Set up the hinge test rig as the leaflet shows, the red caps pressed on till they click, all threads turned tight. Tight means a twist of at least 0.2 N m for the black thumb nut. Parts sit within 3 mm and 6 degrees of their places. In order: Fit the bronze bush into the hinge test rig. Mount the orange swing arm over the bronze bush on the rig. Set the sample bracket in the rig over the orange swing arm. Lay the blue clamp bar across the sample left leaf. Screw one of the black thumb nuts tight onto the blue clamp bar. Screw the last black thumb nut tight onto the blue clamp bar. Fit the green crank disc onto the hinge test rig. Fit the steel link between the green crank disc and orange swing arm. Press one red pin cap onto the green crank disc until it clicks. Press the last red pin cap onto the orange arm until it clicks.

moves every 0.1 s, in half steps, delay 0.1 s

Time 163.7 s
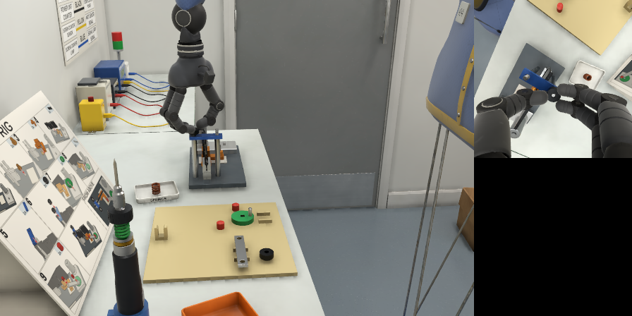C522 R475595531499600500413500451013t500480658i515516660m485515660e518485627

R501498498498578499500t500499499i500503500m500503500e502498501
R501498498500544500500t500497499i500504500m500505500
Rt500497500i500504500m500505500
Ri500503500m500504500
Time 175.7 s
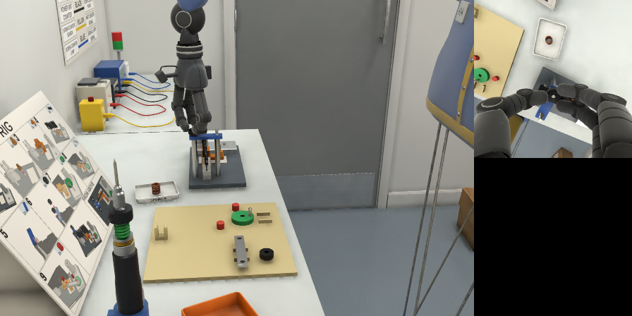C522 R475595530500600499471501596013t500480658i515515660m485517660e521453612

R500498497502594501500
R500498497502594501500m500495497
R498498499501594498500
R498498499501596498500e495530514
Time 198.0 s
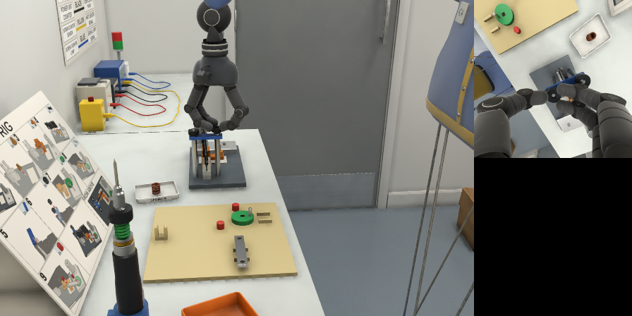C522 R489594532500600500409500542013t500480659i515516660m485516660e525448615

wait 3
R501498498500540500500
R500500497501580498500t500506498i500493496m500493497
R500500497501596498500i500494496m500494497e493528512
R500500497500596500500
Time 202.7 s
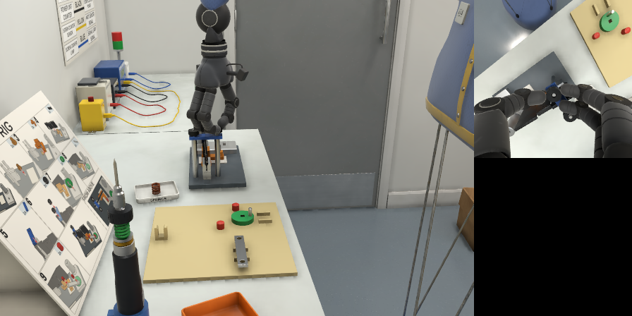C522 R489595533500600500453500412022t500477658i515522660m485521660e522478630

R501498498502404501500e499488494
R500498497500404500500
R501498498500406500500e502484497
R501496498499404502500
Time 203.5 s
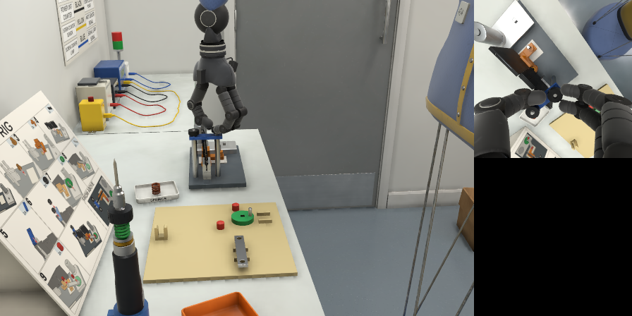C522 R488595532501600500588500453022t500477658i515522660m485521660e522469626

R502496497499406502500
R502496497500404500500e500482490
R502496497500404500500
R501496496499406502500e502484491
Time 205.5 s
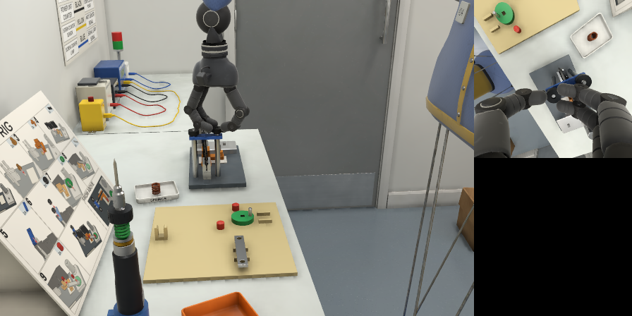C522 R489595532500600500409500541015t500479658i515516660m485517660e525449616

R501496498500504500500i500499499m500498499
R501496498500534500500i500498499
R500496497500572500500m500497499e497520510
R500498497500590500500t500504499i500497499
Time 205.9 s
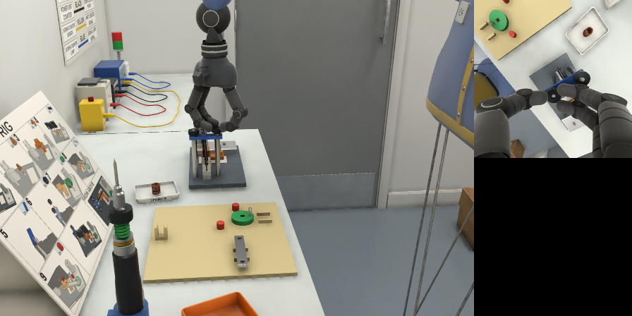C522 R489595532500600500418500557014t500480658i515516660m485517659e524450616

R500498497502596501500t500505498m500496499
R500498497503594500500i500496498m500496498e494524511
R500498497501594498500
R500498497500596500500t500506497m500494497e496526515
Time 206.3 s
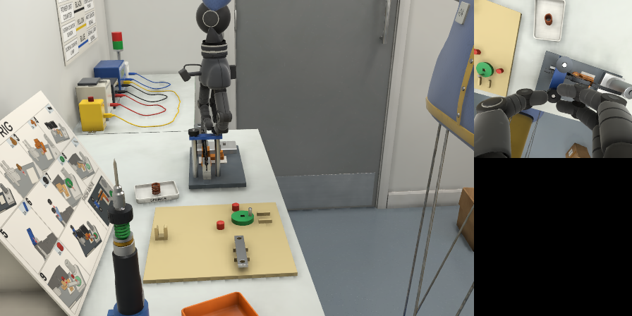C522 R489595532500600500484500599013t500480658i515516660m485517660e524456620

R498496499500598500500i500495498
R498496499500596500500
R498498499501594498500e497522510
R498498499501596498500
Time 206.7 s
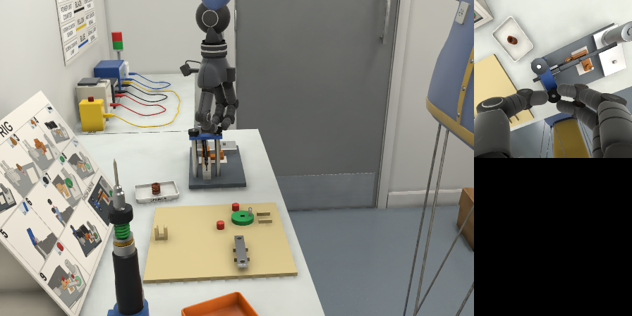C522 R489595532500600500547500588013t500481658i515516660m485517660e523460622

R498498499500596500500
R498498499500594500500e497522510
R498498499501594498500
R498498499503596500500
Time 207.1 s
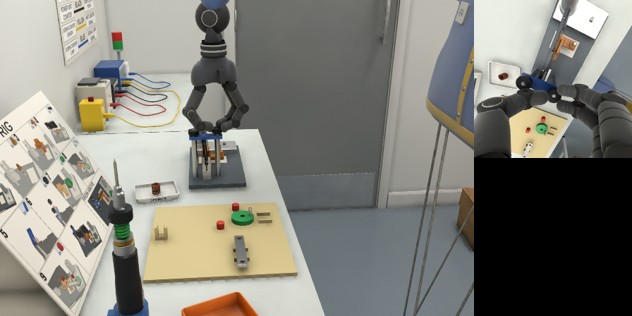C522 R488595532500600500594500534013t500481658i515516660m485517660e523464624

R498498499502596501500e499524512
R500498500500596500500
R500498500500594500500e500520513
R500498500500596500500
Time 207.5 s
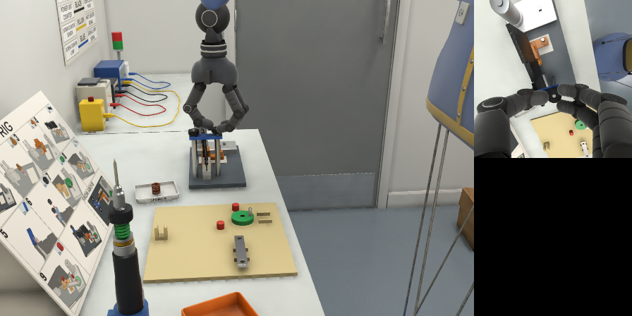C522 R488595532500600500589500454013t500481658i515516660m485517660e522469627

R500498500501598498500
R500498500501594498500e498520506
R500498500500596500500
R498498499502596501500e498522506
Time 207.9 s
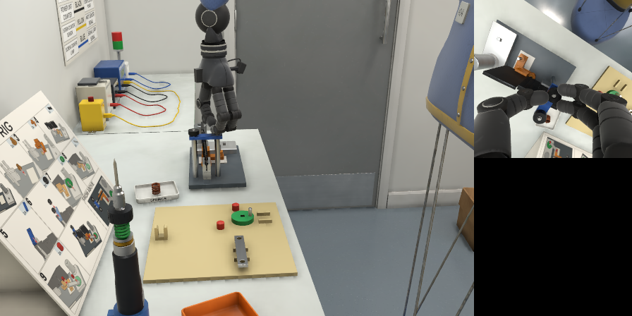C522 R489595532500600500543500410013t500481658i515516660m485517660e522473628

R500498500501594498500
R500498497500596500500e499516504
R498498499500598500500
R498498499500594500500
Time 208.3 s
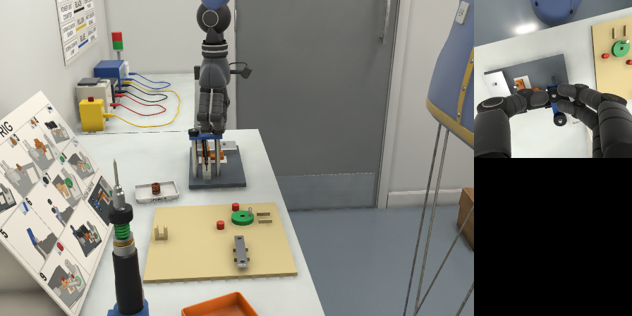C522 R489595532500600500471500404013t500481658i515516660m485517660e522476629

R498498499501594498500e498520503
R498498499501596498500t500504499i500496499m500494497
R500498497500596500500t500501500i500499500m500498499e501516506
R500498497500594500500t500499500i500501500m500501500
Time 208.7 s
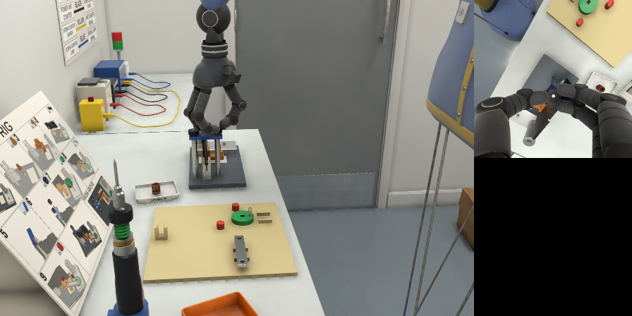C522 R489595532500600500410500456013t500480658i515515660m485516660e521481630

R500498500500570500500t500498500i500503500m500503500
R500498500500532500500t500497500i500505500m500505501
Rm500504500
Rt500498500
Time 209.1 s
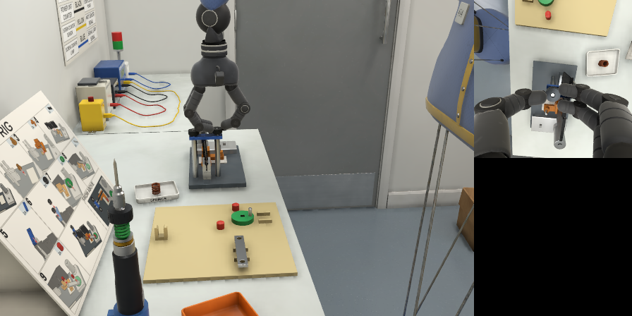C522 R489595532500600500401500487019t500478658i515519660m485520660e522483631

hold
R502498497502474501500m500501500e498496496
R501498498502434501500t500501500i500501500
R501496498500410500500e503486502
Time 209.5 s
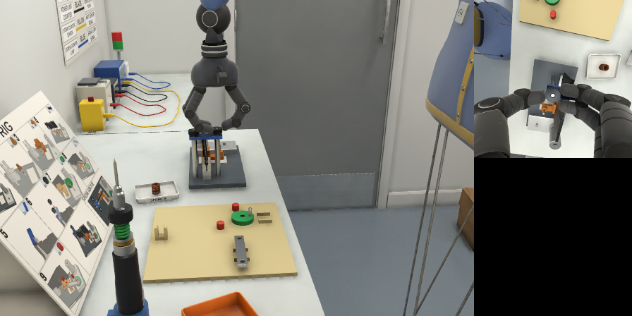C522 R489595532500600500404500472021t500477658i515520661m485521660e521482630

R503498500500404500500
R503498500499406502500e504484501
R500498500499404502500
R500496500500404500500t500499501
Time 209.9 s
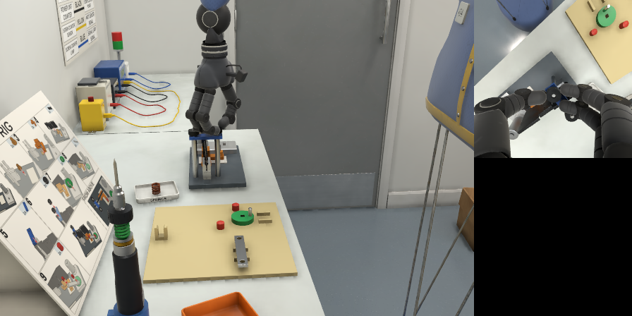C522 R489595532500600500456500410021t500478658i515521661m485521660e522477630

R501498498500406500500e501488496
R500498497499406502500
R501496498499404502500
R501496498500406500500e500484493
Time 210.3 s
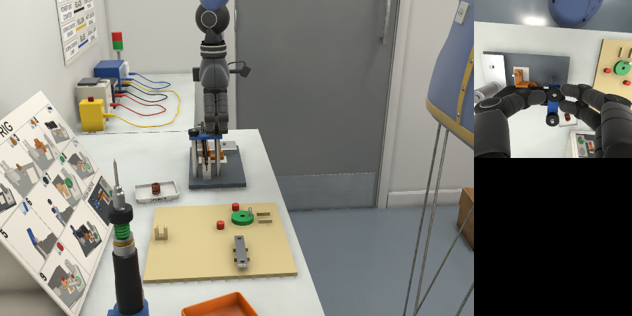C522 R488595532500600499527499404022t500477659i515521661m485521660e522475629

R500498497502406501500
R501498496500404503500
R502498497499406502500e502488497
R501496498500404500500
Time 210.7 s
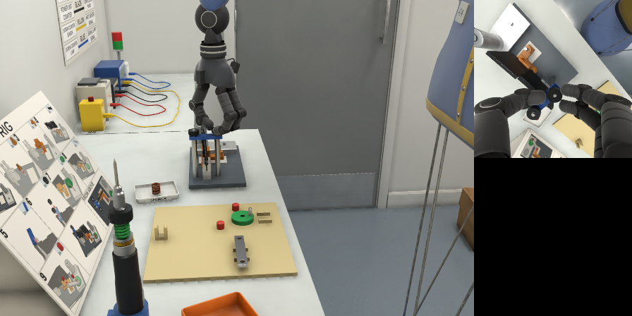C522 R488596532500600500584500446022t500477659i515521661m485521660e522470627

R501496498500404500500e502482491
R501498496499404502500
R502498497499404502500e502484494
R504496495500406500500
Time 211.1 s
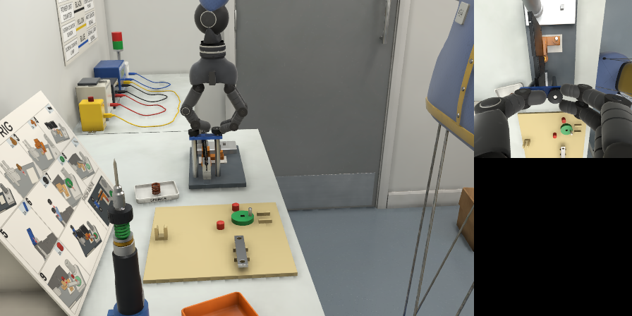C522 R488595532500600500600500508021t500477658i515521661m485522660e522467625

R502500494500406500500
R501498496499404502500e502484491
R504496498499406502500
R504496498499404502500
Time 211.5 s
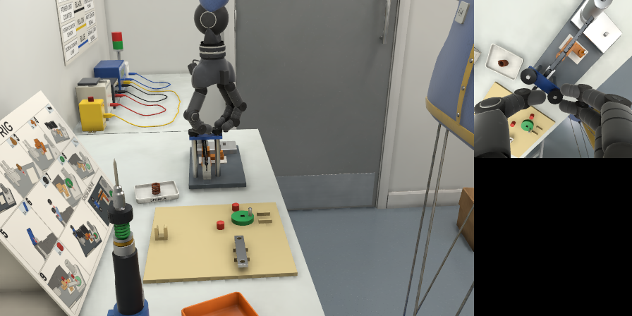C522 R488596532500600500569500572022t500477659i515521661m485522660e522463623

R504498498500404500500e501484488
R504498498500406500500
R504496498499406502500e504478488
R504496498499406502500
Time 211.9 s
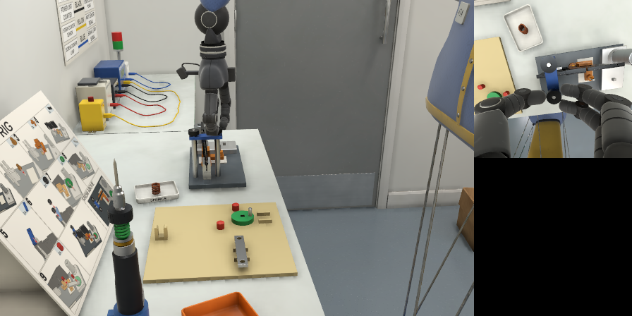C522 R488596532500600500504500600022t500477659i515521661m485522660e523458620

R504496498499402502500
R506498499500404500500t500503500i500497500m500497500
R506498499500404500500t500505500i500494500m500495500e502480487
R503498500499406502500t500505500m500495500
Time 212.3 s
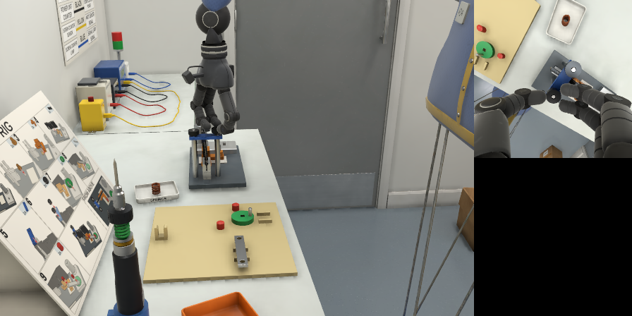C522 R489596532500600500429500570018t500479659i515519661m485519660e524452617

R501496498499422502500t500499500i500494500m500495500
R502498501500462500500t500500499i500499499m500499499
R501498498t500503497i500498498m500498498
Rt500506497i500498498m500498498
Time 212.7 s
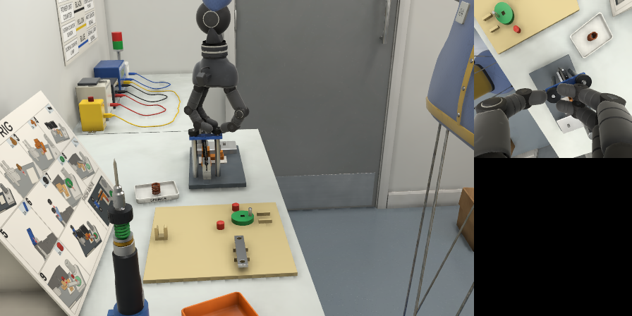C522 R489595532500600500409500541015t500479659i515516661m485516660e524450616

Rt500503498i500499499m500499499
R502496497500518500500t500503499i500498499m500498499
R501496498500556500500e498514509
R500496497500586500500t500504499i500497499m500496499
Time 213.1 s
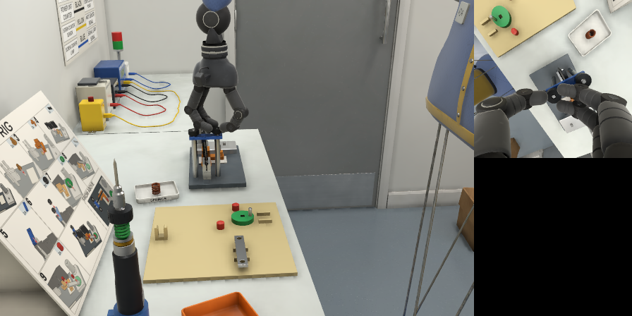C522 R489595532500600500419500558014t500480658i515516660m485517660e524451617

R500496497503594500500t500505498i500496498m500496498
R500496497503596500500m500495498e494524511
R500498497500596500500t500506497
R500496497500596500500i500496498m500495497e498522516
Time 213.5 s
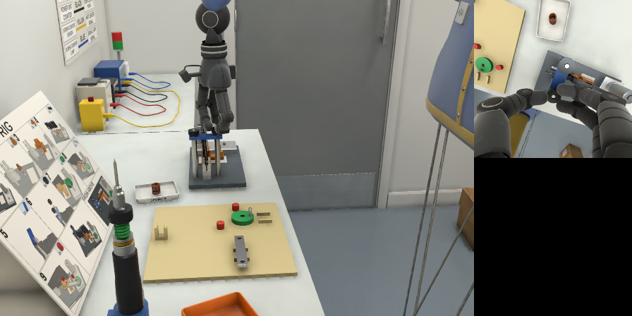C522 R489595532500600500478500598013t500481658i515516660m485517660e524456620

R498496499500594500500i500495498m500494497
R500496497501596498500
R498496499501596498500e496526512
R498498499502596501500
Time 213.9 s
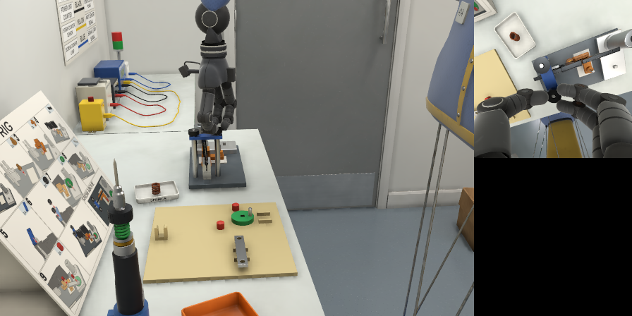C522 R488595532501600500541500591013t500481658i515516660m485517660e523460622

R498498499502596501500e497522510
R498498499500594500500
R498498499500596500500
R498498499501596498500e497524510
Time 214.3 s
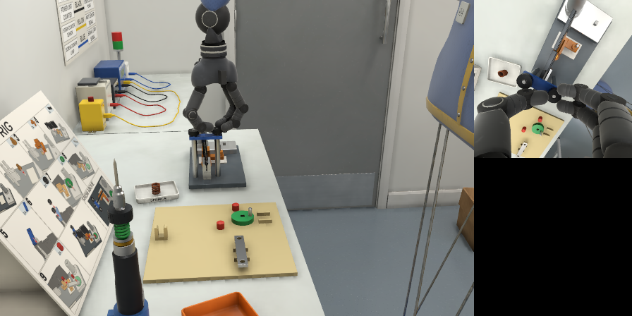C522 R488595532500600500595500532013t500481658i515516661m485518661e522466625

R498498499501596498500t500505498m500492496
R500498500500596500500e500520510
R500498500500594500500
R500498500500596500500
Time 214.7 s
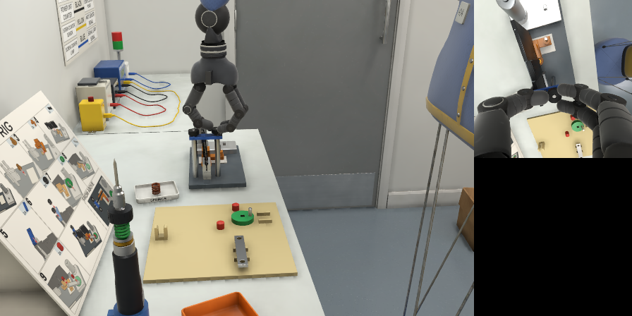C522 R488595532500600500592500461013t500482658i515516661m485518661e522469627

R500498500500596500500e500520510
R498498499501594498500
R500498497501596498500
R500498497500596500500e500520507
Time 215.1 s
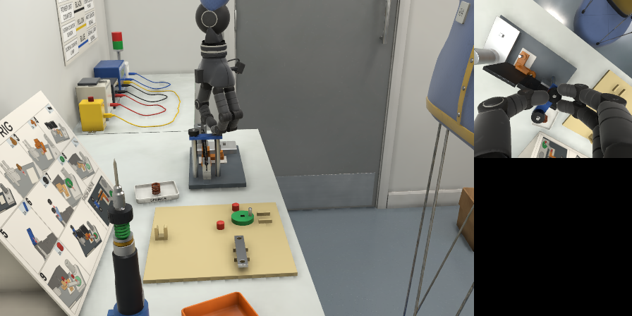C522 R489595532501600500542500409013t500482658i515516661m485518661e522474628

R498498499502596501500
R500498497500596500500
R500498497500596500500e500520507
R498498499501594498500
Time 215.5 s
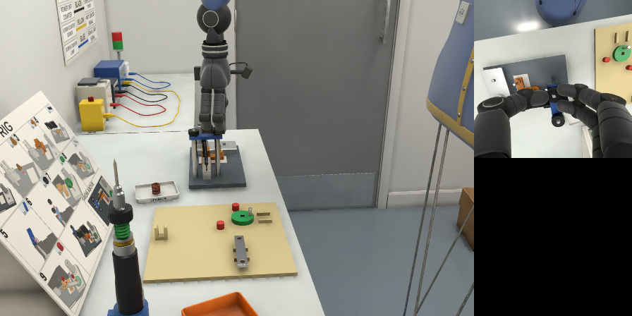C522 R489595532500600500470500405013t500481658i515516661m485517661e522477629

R498498499501596498500e500518507
R498498499500596500500t500504498
R498498499500594500500t500502499i500498499m500497498e501516508
R498498499500596500500t500501500i500501500m500501500
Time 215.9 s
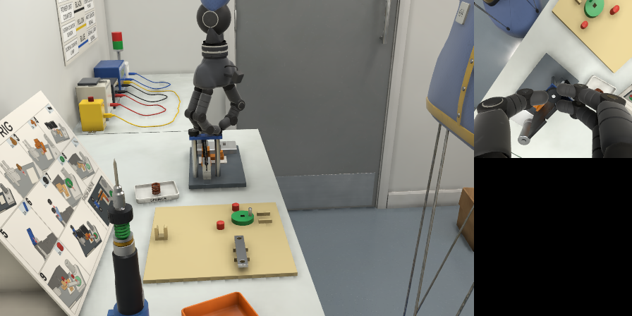C522 R489596532500600500414500449013t500480658i515515661m485516660e521481630

R498498499500584500500t500499500i500502500m500502500
R501498498500548500500t500498500i500504500m500504501
R501498498t500497500i500505500m500505501
Rt500497500m500504500
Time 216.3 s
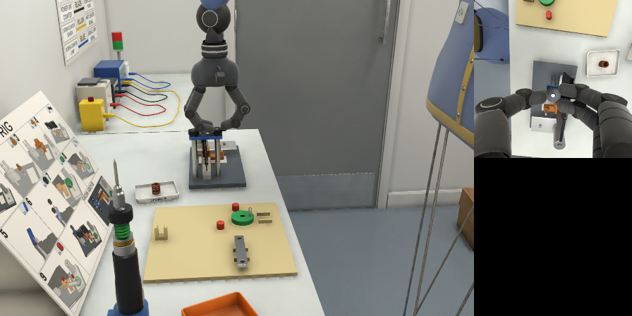C522 R489595532500600500401500486018t500478659i515519661m485519661e521483631

Ri500502500
R502498497500488500500t500498500
R503498500500452500500t500501500i500501500e501490496
R503498500502418501500t500501500
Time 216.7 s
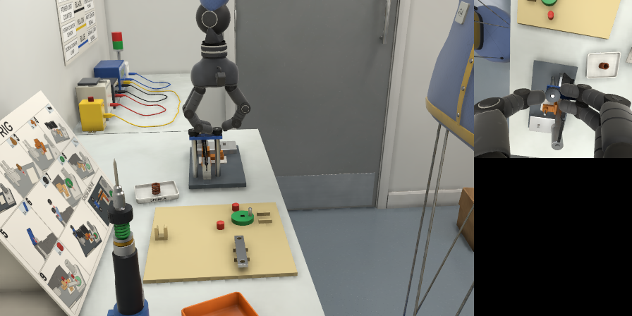C522 R489596532500600500403500478023t500476659i515521661m485522660e521483631

R501496498500406503500
R500498500499404502500e505488504
R500498500500406500500i500500499
R501496498500404500500
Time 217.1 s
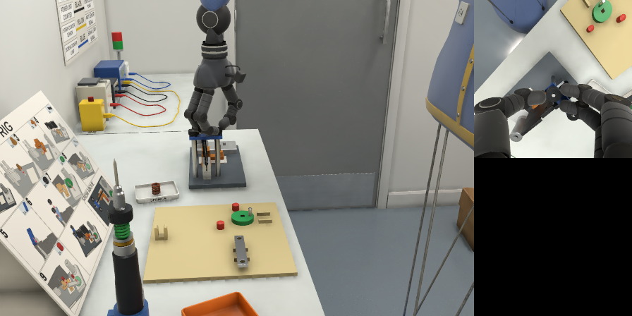C522 R489596532500600500449500414022t500477659i515521661m485522660e522478630

R501498498500404500500e503484500
R500498500499404502500
R501496498499406502500
R501498498500406500500e501486496
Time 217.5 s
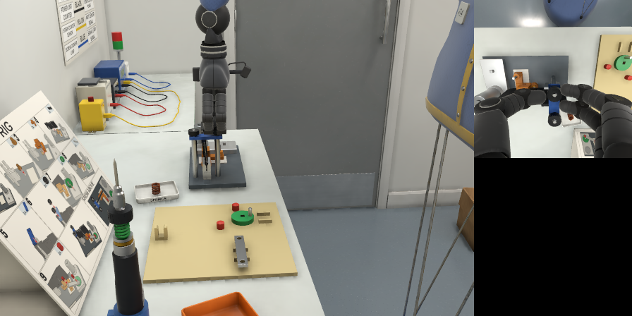C522 R488596533500600500519500402022t500477659i515521660m485522660e522475629

R500496497502404501500
R501496496500404503500
R501498496500404500500e501486496
R501498498500406500500
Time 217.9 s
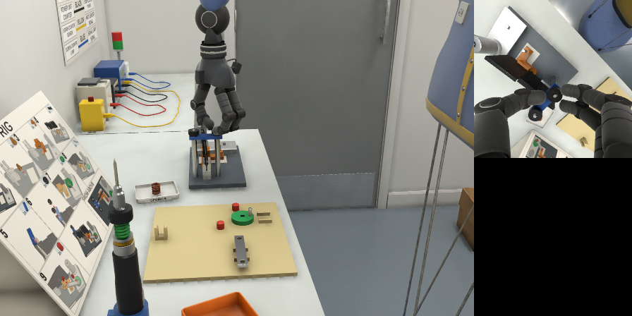C522 R488596532500600500580500440022t500477659i515521660m485522660e522471627

R502496497499404502500e504480495
R502496497499406502500
R501498496500406500500
R501498496500404500500e498488489
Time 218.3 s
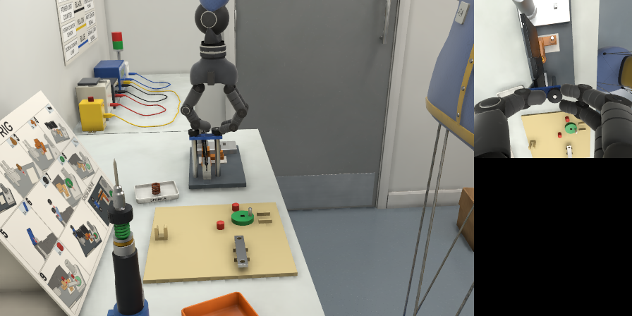C522 R488596532500600500600500500021t500478658i515521660m485522660e522468626

R502500494500406500500
R502498497499404502500e503482492
R504498498499404502500
R504496498499404502500
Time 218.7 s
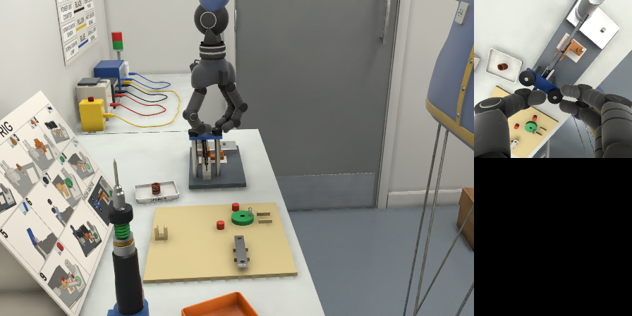C522 R488596532500600500568500573021t500477658i515521660m485522660e523462623

R504496498500404500500e501482488
R504498498500406500500
R504498495499404502500e503480490
R504496498499404502500
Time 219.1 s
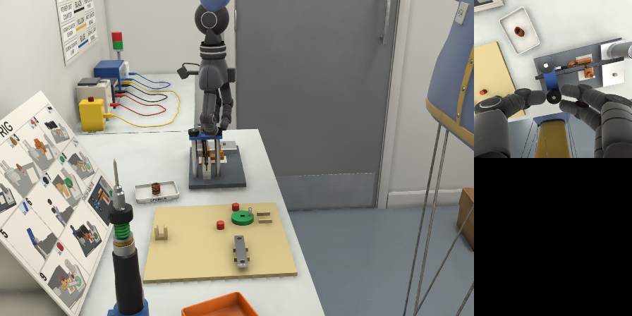C522 R488596531500600500501500600022t500477658i515521660m485522660e523457620

R506496499500404500500
R506498499500404500500e502484491
R504498498499406502500t500505500i500495500m500495500
R503496500499406502500e504478488
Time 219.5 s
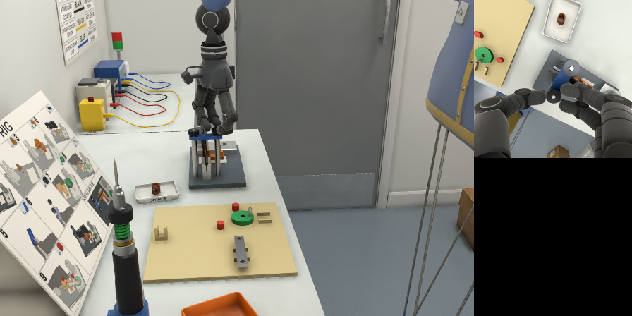C522 R489596532500600500434500575020t500478659i515521660m485521660e524453618

R503498500500412500500t500501500i500495500m500495500
R503496500500446500500t500498500i500495500m500495500
Rt500501499i500500499m500499499
R501498498500498500500t500504498i500498498m500498498
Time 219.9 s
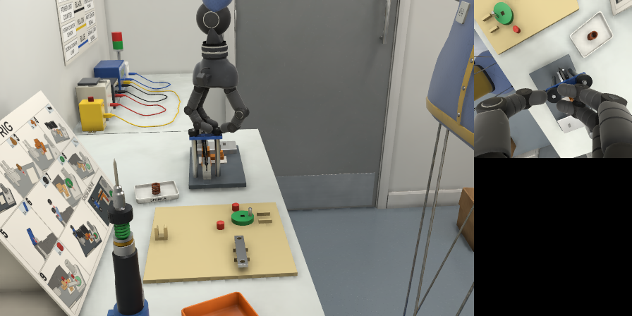C522 R489596532500600500409500541015t500479659i515516660m485516661e524450616

Rt500506497m500497497
R502498497500506500500t500503498m500498499
R501496498500540500500t500504499i500497499m500497499
R500496497500578500500e498520513
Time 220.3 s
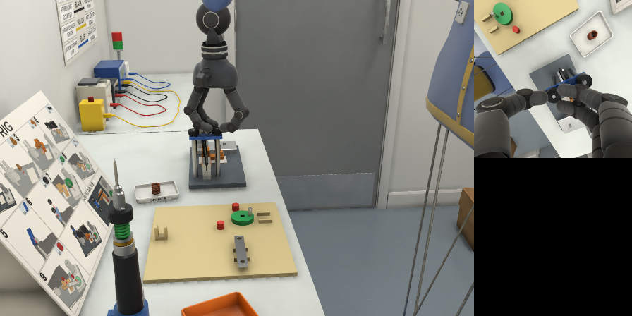C522 R489596532500600500415500552013t500480658i515516659m485517660e524451616

R500498497500594500500m500496498
R500496497502596501500t500504498i500496499
R500496497503596500500t500505497i500496498m500495497
R500498497501596498500i500496498e496524512
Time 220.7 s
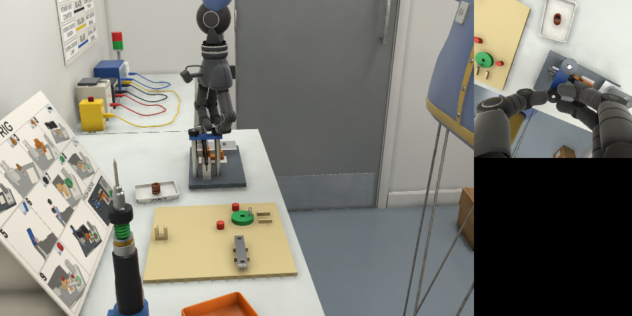C522 R489596532500600500471500596013t500481658i515516660m485517660e523456619

R500498497500596500500t500506498i500495498m500494498
R498496499500596500500
R498498499500596500500e498522513
R498498499501596498500
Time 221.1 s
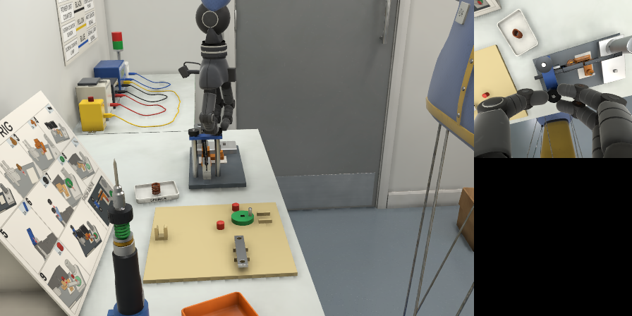C522 R489595532500600500543500590013t500481658i515516660m485517661e523460622

R498498499501594498500
R498498499500594500500
R498498499502594501500e497522508
R498498499503596500500
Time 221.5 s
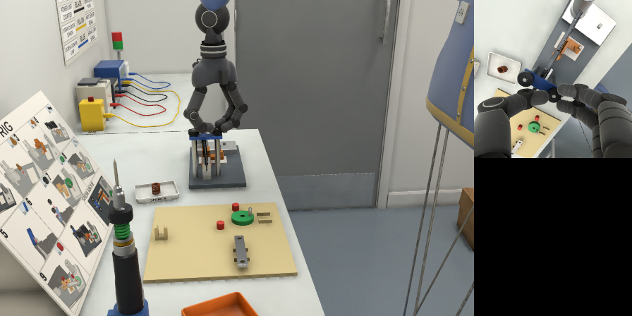C522 R488595532500600499588500547012t500481659i515516660m485517661e523464624

R498498499501596498500e497522508
R500498500500596500500
R500498500500596500500e500522513
R500498500500596500500
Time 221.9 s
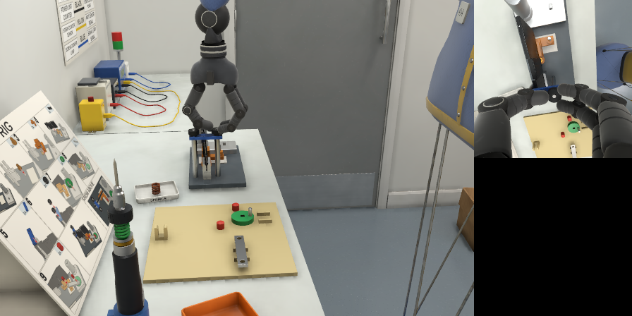C522 R488595532500600500594500467012t500482659i515517661m485517661e522469626

R500498500500596500500
R500498500501594498500e498520506
R500498500501594498500
R501498498502596501500e498520506
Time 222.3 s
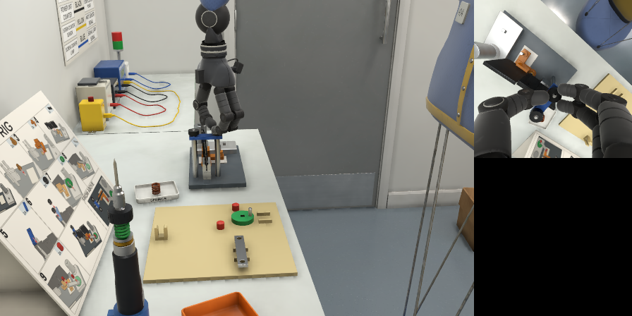C522 R489596532500600500548499412012t500482658i515517661m485517661e522473628

R501498498502596501500
R500498497501596498500i500493496m500493495e498518506
R500498497501596498500
R500498497500596500500e499518504
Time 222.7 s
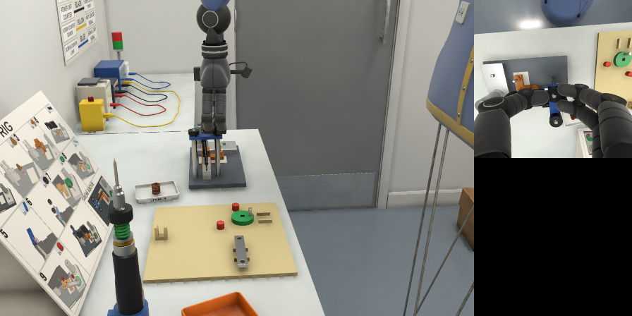C522 R489596532500600500477500403012t500482658i515516661m485517661e521477629

R500498497500596500500
R498498499500596500500
R498498499500594500500t500503498i500496498m500496498e501516508
R500498497500594500500t500501500i500499500m500499500
